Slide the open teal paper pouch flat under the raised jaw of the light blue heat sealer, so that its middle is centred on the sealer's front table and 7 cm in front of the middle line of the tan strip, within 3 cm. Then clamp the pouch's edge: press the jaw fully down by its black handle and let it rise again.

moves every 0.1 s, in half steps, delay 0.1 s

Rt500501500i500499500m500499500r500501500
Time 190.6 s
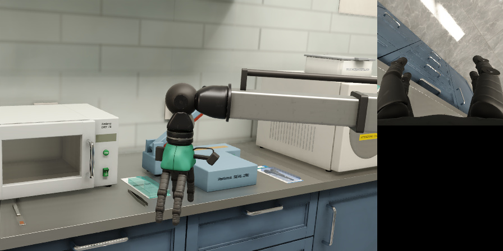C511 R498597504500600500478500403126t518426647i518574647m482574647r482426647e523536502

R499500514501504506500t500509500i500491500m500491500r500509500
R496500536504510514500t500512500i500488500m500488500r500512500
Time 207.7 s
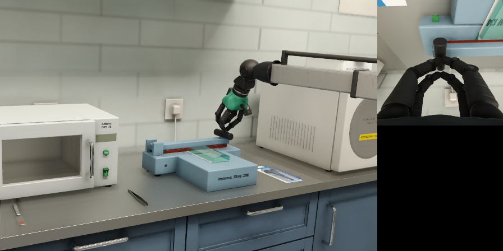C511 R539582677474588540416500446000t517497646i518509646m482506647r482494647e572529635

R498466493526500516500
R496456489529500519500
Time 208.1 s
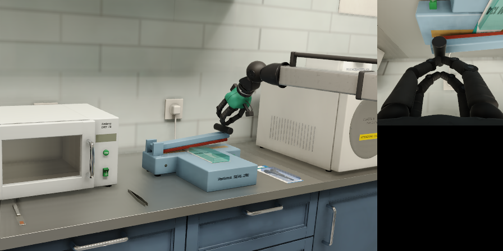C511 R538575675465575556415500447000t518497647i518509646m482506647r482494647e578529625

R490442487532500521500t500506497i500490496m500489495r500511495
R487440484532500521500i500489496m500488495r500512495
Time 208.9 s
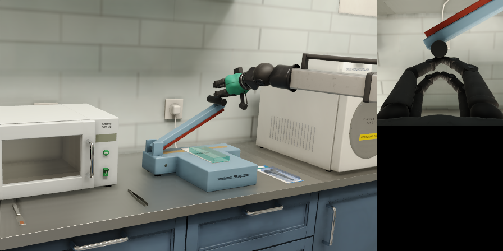C511 R531548668450531581415500447000t518496646i518508646m482506647r482494647e581529603

R479450478521500515500t501514493i500480490m500478488r500522488
R484458482518500510500t500515492i500479489m500477487r500523487
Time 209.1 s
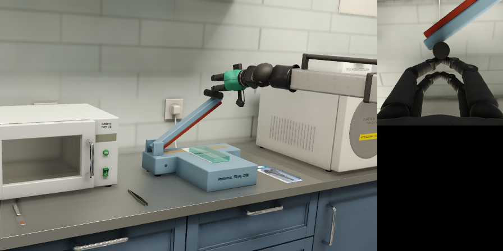C511 R528542665448522583415500447000t518496646i518508646m482506646r482494647e581529600

R490474490511498506500t500515492i500478489m500476487r500524487
Rt500516492i500477488m500475486r500525486
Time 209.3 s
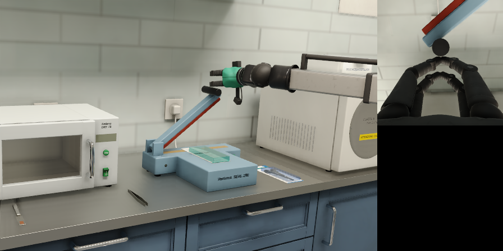C511 R527538664448515584415500447000t518497646i518507646m482505646r482495646e579529597

R498496499502500501500t500517491i500476487m500474485r500527485
Ri500475486m500473484r500528484
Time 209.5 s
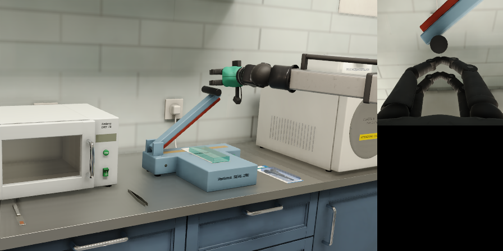C511 R527537664447514584415500447000t518497646i518507646m482505646r482495646e579529597

Rt500518490i500474485m500471483r500529483
R504500495m500472483r500528483
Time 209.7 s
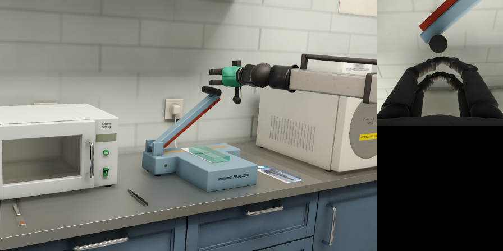C511 R527537663447514584415500447000t518497646i518507646m482505646r482495647e579529597

R516500474t500504495i500488492m500486491r500513491
R529500452t500478501i500515501m500516500r500484500
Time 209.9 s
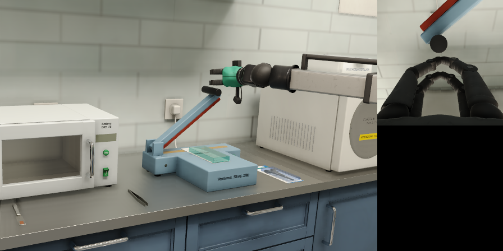C511 R527537662447514584415500447000t518497646i518507646m482505646r482495647e579529596

R543504432498500499500t500462501i500535501m500537500r500462500
R548514423495500496500i500538503m500539501r500461501
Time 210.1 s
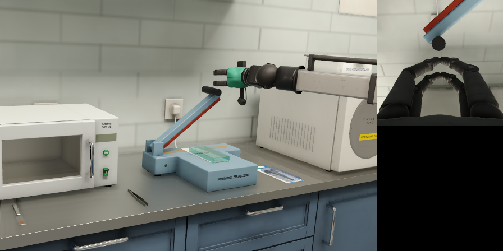C511 R531537656447514584415500447008t518487646i518511645m482510645r482490645e583529591

R546534429485500490500t500477500i500527501m500528500r500472500
R540554439476500485500
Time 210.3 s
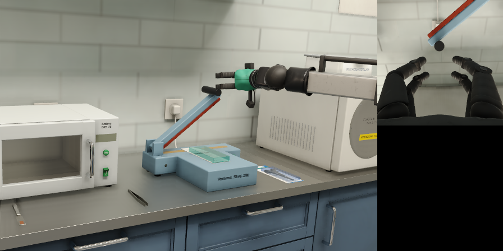C511 R537540647448518583415500447060t518462647i518538647m482537647r482462647e588529583

R529566452473500483500
R523568462470500480500t500499500i500501500m500501500r500499500
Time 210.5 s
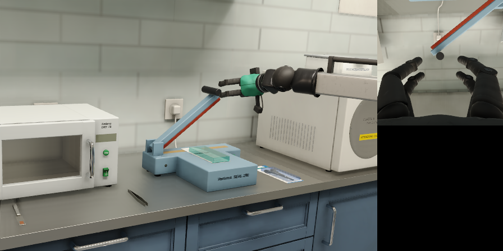C511 R541547641449529581415500447071t518457647i518544647m482544646r482456646e593529578

R520568470470500480500
R517564470471500481500i500499500
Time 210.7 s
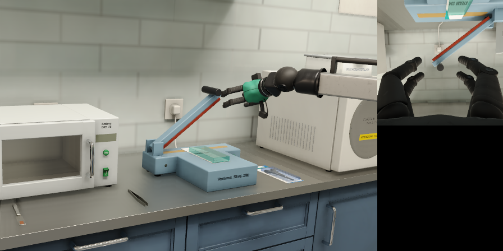C511 R543552638451538578415500447072t518456647i518544647m482544646r482456646e594529575

R514556473473500483500t500501500m500499500r500501500
R515550476474500484500
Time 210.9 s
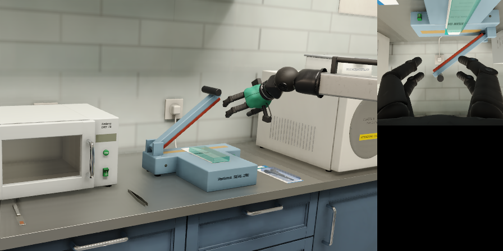C511 R545560634454550573415500447072t518456647i518544647m482544646r482456646e594529575

R514542480477500487500
R511534483480500489500
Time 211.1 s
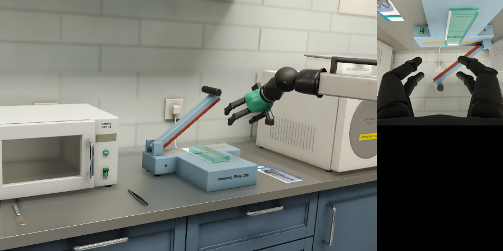C511 R547566630458561567415500447071t518457647i518543647m482544646r482456646e594529575

R509526486485500490500
R508520491488500493500
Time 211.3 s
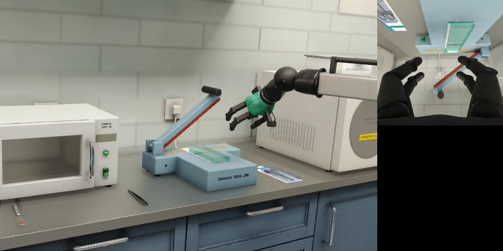C511 R548570629460567563415500447071t518457647i518543647m482544646r482456646e594529576

R504512495
R501504498
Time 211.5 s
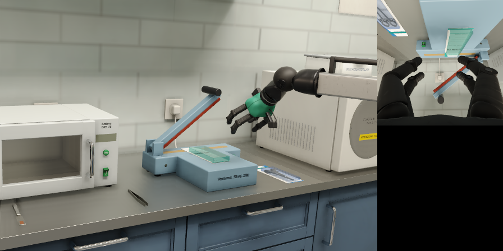C511 R549572628462570560416500447071t518457647i518543647m482544646r482456646e593529576

hold
hold
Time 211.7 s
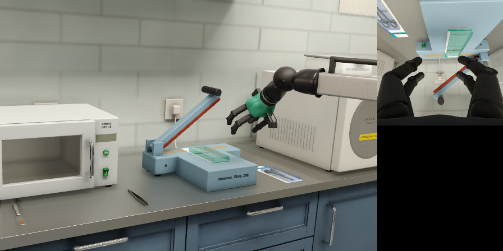C511 R549572627462571560416500447071t518457647i518543647m482544646r482456646e593529577

hold
hold
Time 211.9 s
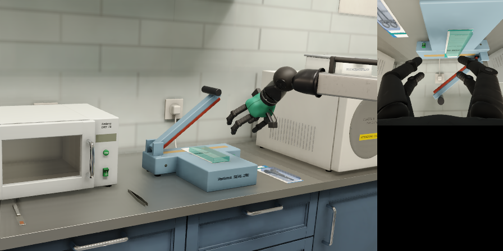C511 R549572627462571560415500447071t518457647i518543647m482544646r482456646e593529576

hold
hold
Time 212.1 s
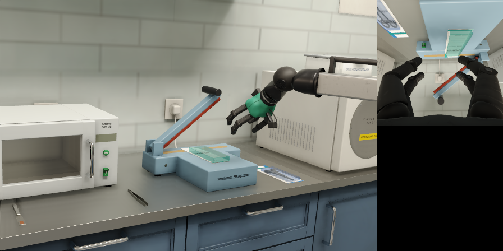C511 R549572627462571560415500447071t518457647i518543647m482544646r482456646e593529577

hold
